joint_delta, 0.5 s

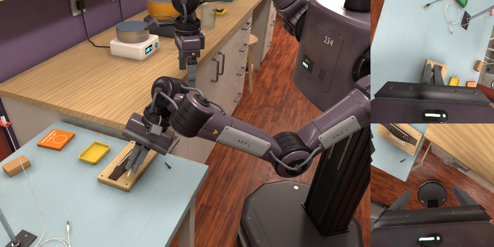R joints 137 7 -122 81 -75 50 157, 510 -41 208, 0 0 -100, 0 -100 0, 110. L joints 47 -1 -2 77 -56 -99 -53, 688 164 79, 49 11 -87, 83 -35 43, 6. Torso joints 586. Camera 676 731 600, -17 -80 -58, -98 20 0

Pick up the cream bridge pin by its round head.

L535433564434599466565494
